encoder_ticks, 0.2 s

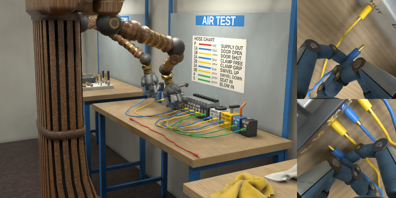R joints -4 74 -109 66 68 -82 -103, 692 101 30, 16 -30 -94, -99 -6 -15, 0, tips 0 35 115, 11 1 158, 0 -6 140, -13 1 158. L joints 58 92 -126 108 66 -49 -118, 647 362 70, 21 0 -98, 98 1 21, 0, tips 0 -34 115, 11 -1 159, 0 7 140, -12 -2 159. Torso joints 464. Base. Camera -643 -2087 628, 45 87 -20, 89 -46 0
1998,2891,811,2800,2824,1117,873,0,0,35,115,11,1,158,0,-6,140,-13,1,158,2705,3092,615,3276,2800,1492,700,0,0,-34,115,11,-1,159,0,7,140,-12,-2,159,464,0,0,2048

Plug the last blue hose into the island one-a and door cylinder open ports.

1989,2884,822,2754,2838,1121,835,0,0,33,118,4,1,153,0,-10,134,-6,1,153,2705,3092,615,3277,2800,1492,700,0,0,-33,119,5,-2,154,0,13,131,-6,-1,154,464,0,0,2048
